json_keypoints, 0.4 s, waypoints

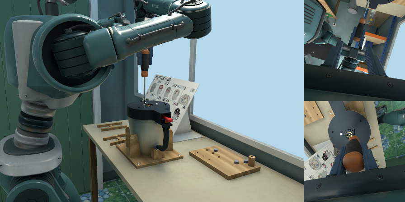R 341 18 1152, 0 0 -100, -99 11 0, 29. L 351 201 1230, -18 -87 -46, 98 -16 -9, 46. Base. Camera -63 -829 1207, 45 87 -21, 89 -46 1
{"right": {"points": [340.9, 18.2, 1271.5, 365.1, 15.4, 1151.5, 316.7, 21.0, 1151.5]}, "left": {"points": [372.2, 304.9, 1285.4, 383.5, 195.5, 1227.0, 318.1, 205.9, 1232.7]}, "base": [0.0, 0.0, 0.000]}

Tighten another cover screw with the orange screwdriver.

{"right": {"points": [340.9, 18.3, 1267.9, 350.9, 17.2, 1147.9, 330.8, 19.5, 1147.9]}, "left": {"points": [371.9, 304.7, 1285.5, 383.2, 195.2, 1227.2, 317.8, 205.7, 1232.9]}, "base": [-0.2, -0.1, 0.000]}
